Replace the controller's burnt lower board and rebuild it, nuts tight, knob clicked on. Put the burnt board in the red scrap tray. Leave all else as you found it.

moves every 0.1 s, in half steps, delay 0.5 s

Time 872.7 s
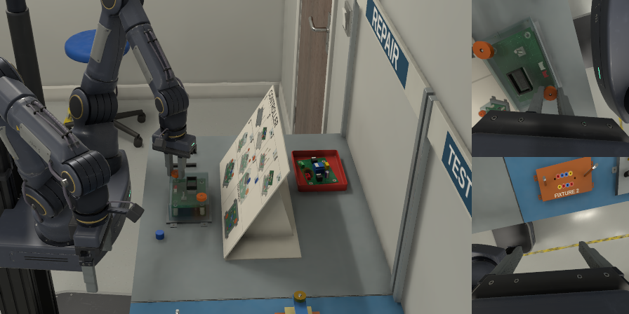C533 R433733508500600500492500400110e380658563 L461769640500600500419500559024e428659690

L499498501500552500500
L499498501500540500500
L499498501499526499500
L499498501499520499500
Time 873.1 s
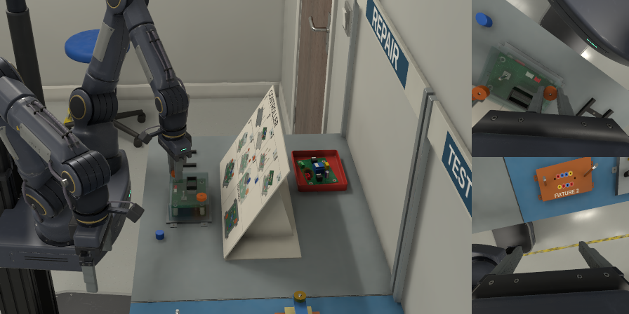C533 R433733508500600500492500400110e380658563 L461769640500600500458500591024e430660692

L499498501500520500500
L499498501500520500500
L499498501500520500500
L499498501500520500500
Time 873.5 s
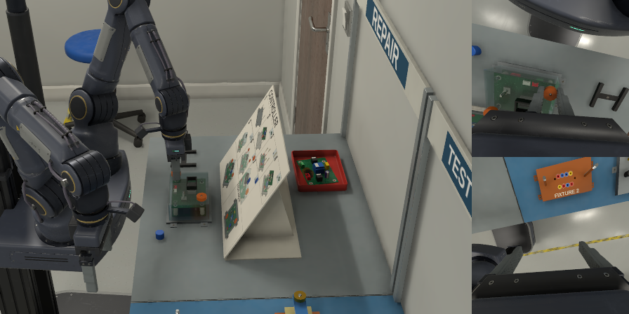C533 R433733508500600500492500400110e380658563 L461769640500600500489500599024e431661693

L499498501500520500500
L499498501500496500500
hold
hold
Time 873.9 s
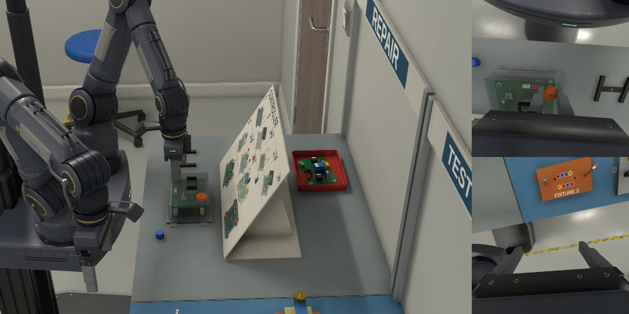C533 R433733508500600500492500400110e380658563 L461769640500600500504500600024e431661694

hold
hold
L499498501500496500514
hold
